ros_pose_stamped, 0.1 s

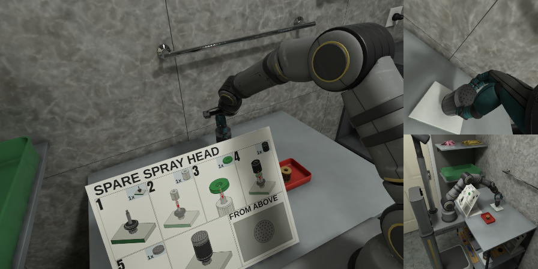R 625 38 127, -1 1 -100, 97 -24 -2, 47, tips 13 10 105, 19 71 105, 4 70 106. Base. Camera 4 336 575, 79 -28 -55, -40 -91 -10
pose: {position: {x: 0.6250, y: 0.0379, z: 0.1271}, orientation: {x: -0.788, y: -0.616, z: 0.001, w: 0.009}}
gripper: {position: 0.0475}
thumb: {thumb_x: 0.0132, thumb_y: 0.0104, thumb_z: 0.1046}
index: {index_x: 0.0189, index_y: 0.0707, index_z: 0.1054}
middle: {middle_x: 0.0037, middle_y: 0.0703, middle_z: 0.1056}
base: {forward: 0.0000, left: 0.0000, turn_left: 0.000}

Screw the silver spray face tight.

pose: {position: {x: 0.6261, y: 0.0365, z: 0.1294}, orientation: {x: -0.927, y: -0.375, z: 0.003, w: 0.000}}
gripper: {position: 0.0310}
thumb: {thumb_x: 0.0142, thumb_y: 0.0374, thumb_z: 0.0986}
index: {index_x: 0.0169, index_y: 0.0497, index_z: 0.1024}
middle: {middle_x: 0.0037, middle_y: 0.0593, middle_z: 0.1036}
